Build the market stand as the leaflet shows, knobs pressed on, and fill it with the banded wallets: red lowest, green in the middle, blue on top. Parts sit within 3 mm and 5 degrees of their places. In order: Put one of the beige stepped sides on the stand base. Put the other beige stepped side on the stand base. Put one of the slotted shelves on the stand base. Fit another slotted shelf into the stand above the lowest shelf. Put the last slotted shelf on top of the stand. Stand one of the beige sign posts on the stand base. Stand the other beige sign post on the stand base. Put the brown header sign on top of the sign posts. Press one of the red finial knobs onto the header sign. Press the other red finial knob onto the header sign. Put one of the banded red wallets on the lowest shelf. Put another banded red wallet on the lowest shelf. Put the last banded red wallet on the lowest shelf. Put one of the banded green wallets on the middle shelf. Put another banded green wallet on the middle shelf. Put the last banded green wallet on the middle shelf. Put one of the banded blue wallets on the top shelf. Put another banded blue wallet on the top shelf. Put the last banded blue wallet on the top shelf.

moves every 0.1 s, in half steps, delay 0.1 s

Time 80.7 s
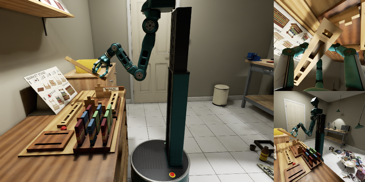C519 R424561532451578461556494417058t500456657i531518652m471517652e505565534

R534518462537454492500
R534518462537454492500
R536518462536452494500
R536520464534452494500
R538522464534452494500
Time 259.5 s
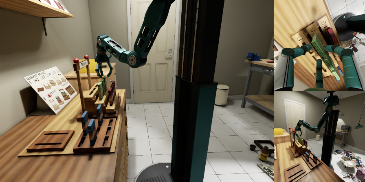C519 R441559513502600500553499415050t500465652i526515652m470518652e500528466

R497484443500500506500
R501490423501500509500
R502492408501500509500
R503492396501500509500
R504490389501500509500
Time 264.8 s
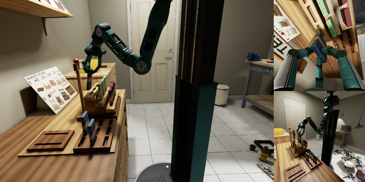C519 R431543469470595493552510415024t500478652i514508652m481511652e507533449

R495518528
R500526511
R501526503
R500516500
hold
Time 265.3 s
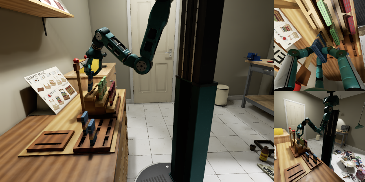C519 R431548475470595494551511414024t500478652i514508652m481511652e508533450

hold
R500500500503500499500
R500498500502500494500
R501498498503498493500
R501504498
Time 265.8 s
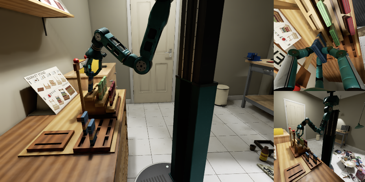C519 R430548475472596496551511415024t500478652i514508652m481511652e508533450

R500510500501500498500
R500512500
R500510500
R500510500
R503508503
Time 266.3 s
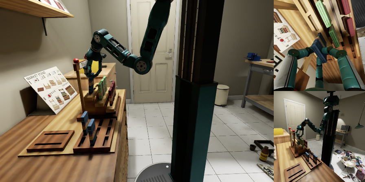C519 R431551475474596496551510415024t500478652i514508652m481511652e508533450

R507504505
R505500504501500498500
R497502501502500494500
R492504499503500493500
R489506496504500491500
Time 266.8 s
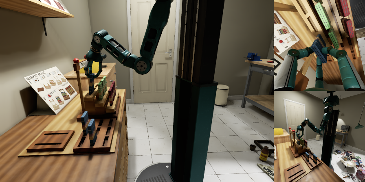C519 R431552476476597497551510415024t500478652i514508652m481511652e508533450

R489508496504500491500
R489510496504500491500
R491510496503500493500
R491506496502500494500
R493506497502500494500
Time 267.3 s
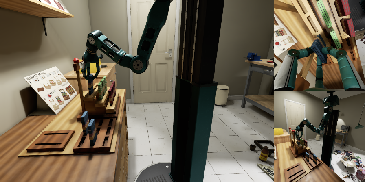C519 R428554474484599500552509415023t500478652i514508652m482511652e503532450

R496508499
R498510499
R500510500
R500508500
hold
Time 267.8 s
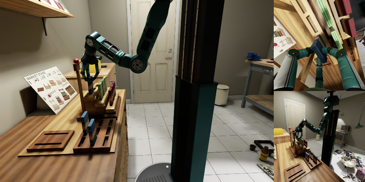C519 R428556474486599501552508415023t500478652i514508652m481511652e502532449

hold
Rt500491500i503502499m492505500
Rt500488499i506504499m494504498
R500502500t500490498i506504499m494504498
Rt500491500i507504499m492505499
Rt500497501i508505501m493504502
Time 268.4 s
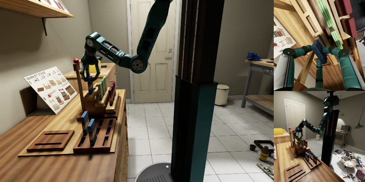C519 R428556474486599501552508415038t500468651i519511651m476514650e503532449

Ri505503502
Rm499501502
hold
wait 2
R503480499
R507460499
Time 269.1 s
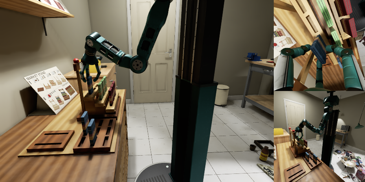C519 R428556474486599501552508415050t500465652i526515652m470518652e503532449

R509456495
R510464485
R516474466502500501500
R521482448503500503500
R524494430502502505500
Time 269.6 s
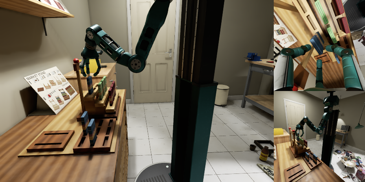C519 R430547470485599501552509415050t500465652i526515652m470518652e501531448

R523504416500502506500
R514522413498502506500
R503540413499500504500
R497558412497500503500
R494570413496500505500
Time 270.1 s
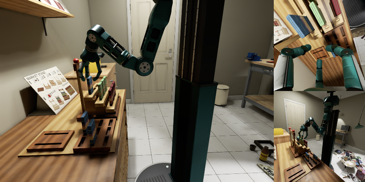C519 R434550449480598503551513415050t500465652i526515652m470518652e509534441

R497574412496500505500
R503574413498500506500
R504568420498500506500
R502562430496500505500
R500556446
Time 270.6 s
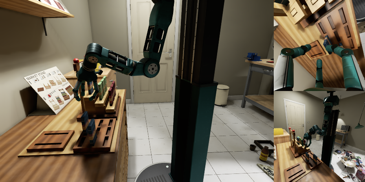C519 R434569426475597501550514414050t500465652i526515652m470518652e515535436

R500552463497500501500
R501552481
R500552494
R500546500
R499532502
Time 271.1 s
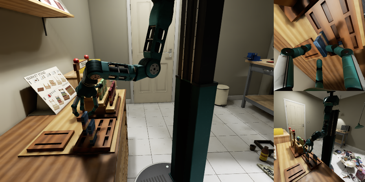C519 R434584417474597500549513414050t500465652i526515652m470518652e515535435

R500518500
hold
hold
hold
Rt500512500i494496501m508495500
Ri490494498
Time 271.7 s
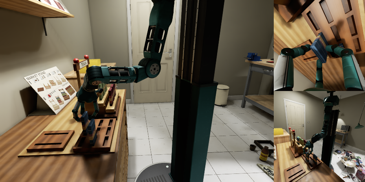C519 R434589417474597499549513414050t500465652i526515652m470518652e515535435

Rt500509500i489494497m508495500
Ri489493496
Ri490494497
Ri490494497m502499500
Rt500502500i489494496m504498500
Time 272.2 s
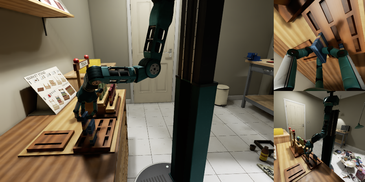C519 R434589417474597499549513414028t500476652i514508651m478513653e515535435

Rm505497499
Rt500503499m506496498
Rt500504499m507496497
Rt500505498m508495496
hold
R499496502
R499478502
R502456501
R506446507
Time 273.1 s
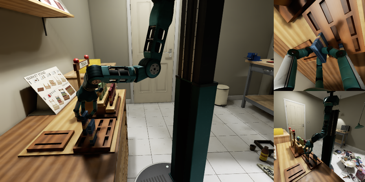C519 R434587417474597499549513414025t500476653i514508652m480512652e515535435

R516446515
R532450532500502496500
R547454549499502493500
R560456565499500491500
R570458578500500489500
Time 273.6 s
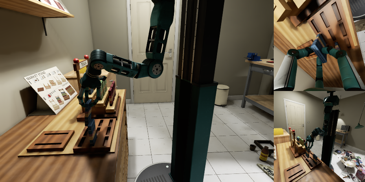C519 R440573424476597499549511413024t500477652i514508652m481511652e520536438

R572458583501500487500
R569456586502502486500
R562454592504502484500
R553452594505500483500
R538448599504500484500
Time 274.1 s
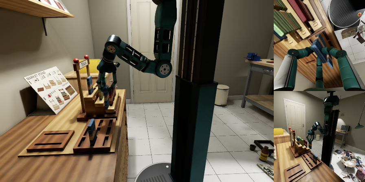C519 R459561446487599499549506413024t500477652i514508652m481511652e531537444

R521444603503502488500
R501438604
R485434602504500500500
R469434599506500507500
R457438595506500511500
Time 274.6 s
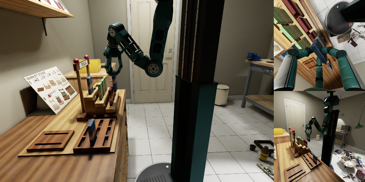C519 R464545473495600501550503413024t500477652i514508652m481511652e520536447

R446444592506498513500
R438450589505498515500
R431462586504498517500
R424474582504496517500
R424492571502496516500
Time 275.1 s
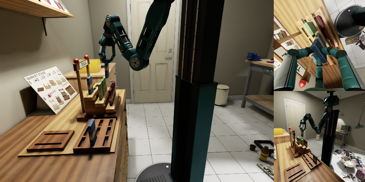C519 R449532498483598504550512414024t500477652i514508652m481511652e502530461

R429512558500498515500
R442534541499498513500
R456550530500500511500
R472562517501500509500
R484566507
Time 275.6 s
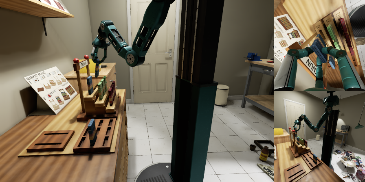C519 R432536513472596503551517415024t500477652i514508652m481511652e498527468

R494556500
R499538497
R501520498
R501508498
hold
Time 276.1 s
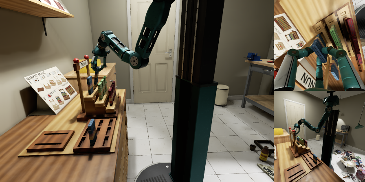C519 R430548514470595503550519416024t500477652i514508652m481511652e503529465

hold
R498498499500500496500
R499498497502502490500
R499500497503502488500
R499508497
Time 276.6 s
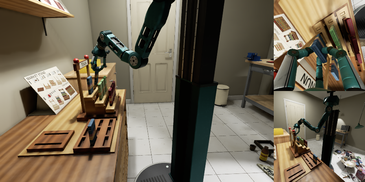C519 R429548513474596504550517415024t500477652i514508652m481511652e501529465

R498510499
R500512500
R502510501
R503510499
R504506495
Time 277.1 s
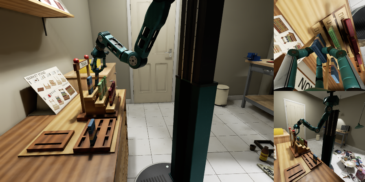C519 R429551513476597505551516415024t500477652i514508652m481511652e501529464

R505502493501500498500
R501500496500500496500
R496502500499500493500
R490504503497500492500
R490506504497500492500
